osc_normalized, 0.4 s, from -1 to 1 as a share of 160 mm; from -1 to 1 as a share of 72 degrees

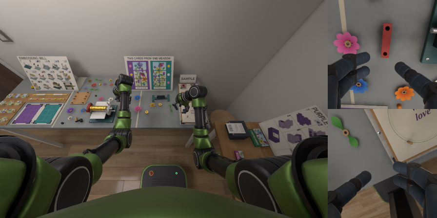R 524 -118 133, 1 0 -100, -39 -92 0, 32, tips 0 -25 145, 12 24 147, -12 24 146. L 615 307 102, 0 0 -100, 4 100 0, 36, tips 0 27 146, 12 -26 147, -12 -26 147. Base. Head 0 57. Camera 104 0 800, 54 0 -84, 0 -100 0

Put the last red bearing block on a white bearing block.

[0.000, 0.000, 0.000, 0.000, 0.000, 0.000, 0.50, 0.000, 0.000, 0.000, 0.000, 0.000, 0.000, 0.000, 0.000, 0.000, 0.011, 0.022, -0.145, 0.004, -0.003, 0.003, 0.43, 0.000, 0.000, 0.000, 0.000, 0.000, 0.000, 0.000, 0.000, 0.000, 0.000, 0.000, 0.000, 0.000, 0.000]
